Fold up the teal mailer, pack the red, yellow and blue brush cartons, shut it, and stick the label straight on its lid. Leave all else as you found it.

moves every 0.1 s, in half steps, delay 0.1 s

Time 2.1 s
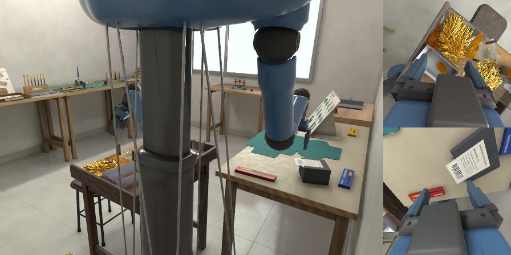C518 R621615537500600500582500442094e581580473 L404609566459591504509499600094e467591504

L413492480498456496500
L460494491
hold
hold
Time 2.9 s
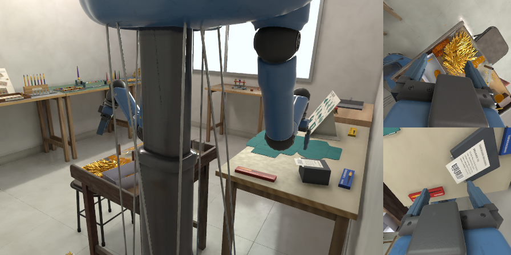C518 R621614537500600500582500442094e581580473 L393608564461592496490500599094e461590511

L498500502500498500500
hold
L502500500500500500500
L500500500
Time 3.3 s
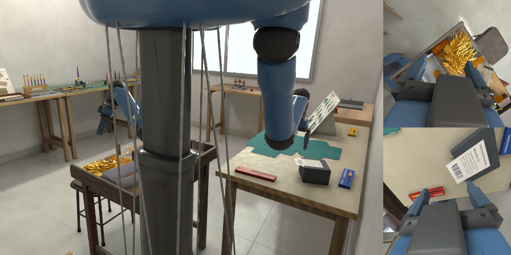C518 R621614537500600500582500442094e581580473 L393608564461592496489500599094e460590511

R495502490504500498460 L510502501498506498460
R475514454517500491460 L548512501492526493460
R453524419525500484460 L586522502489546489460
R445528400523500486500 L602524499487552489500
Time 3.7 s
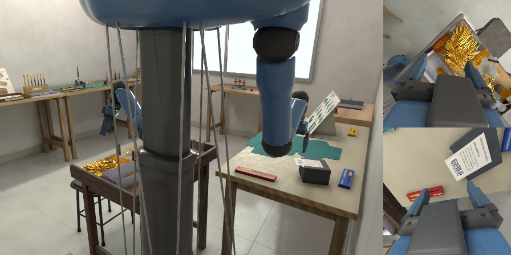C518 R616618529506599511582501442080e572588458 L403611565464593498508505600081e465591507

R443528396515500491460 L606524499487552487460
R443530398506500494460 L608526503487552487460
R445532400500502498460 L610528505487552487460
R445534402487502507463 L610530505489552489460
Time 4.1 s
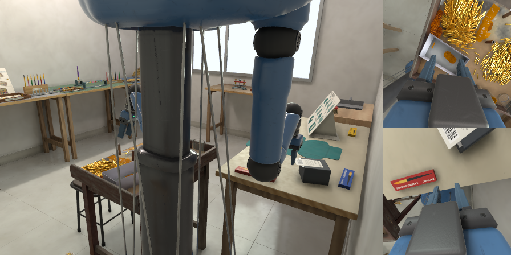C518 R603624505511598518581501442022e555591432 L427617565472596501546513588041e471592497

R448530408479500513500 L608528505491552491460
R468518442483500511500 L608526501493554491500
L610524497493558489500
L611520493493560489500
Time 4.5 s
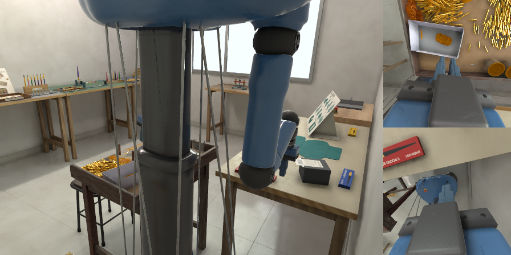C518 R596628493505600507581500442000e550591424 L450622565479598504579514560014e472591487

R500500502 L611518491493564489500
L609514485491566489500
L610512479491568489500
L610508477493570489500
